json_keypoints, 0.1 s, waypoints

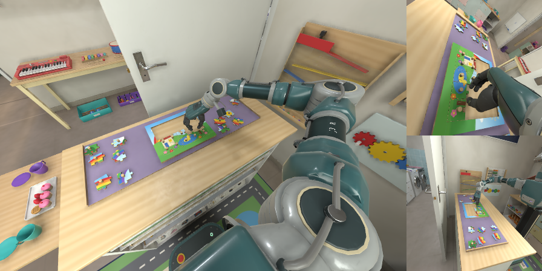R 507 -237 60, 6 1 -100, 39 92 3, 20, tips 15 29 125, 24 64 126, 7 64 126, -9 40 65, -22 39 59. Base. Camera 117 -44 541, 53 -33 -78, -53 -85 0
{"arm": {"points": [500.1, -238.4, 179.6, 498.9, -256.0, 59.2, 514.5, -218.8, 60.4], "thumb": [15.1, 29.1, 124.8], "index": [23.8, 64.4, 125.5], "middle": [6.6, 64.5, 125.7], "ring": [-9.4, 40.0, 65.5], "little": [-21.6, 39.0, 59.1]}, "base": [0.0, 0.0, 0.000]}

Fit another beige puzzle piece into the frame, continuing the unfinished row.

{"arm": {"points": [466.0, -360.0, 178.4, 452.5, -375.8, 58.5, 474.7, -342.3, 58.3], "thumb": [15.2, 28.9, 124.9], "middle": [6.6, 64.0, 125.6], "ring": [-9.5, 40.0, 65.6], "little": [-21.5, 38.8, 58.8]}, "base": [-0.2, 0.6, 0.001]}
